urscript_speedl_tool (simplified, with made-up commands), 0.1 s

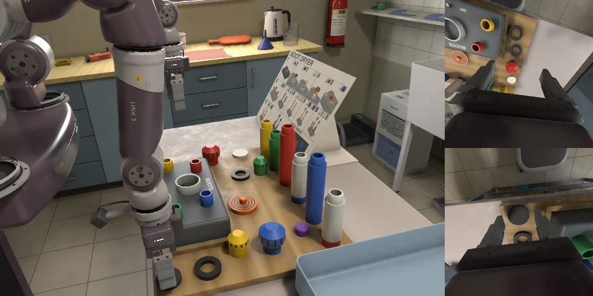R -142 483 463, 0 100 0, -31 0 95, 63. L -150 307 898, 0 100 0, -30 0 95, 94. Base. Camera 538, -3 46 89, 100 7 0

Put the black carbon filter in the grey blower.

right: speedl(in_tool([-0.009, 0.001, 0.046, 0.00, 0.00, 0.00]), a=5)
right: rq_move(84)
left: speedl(in_tool([0.000, 0.000, 0.000, 0.00, 0.00, 0.00]), a=5)
left: rq_move(0)
set_base([0.000, 0.000, 0.00])
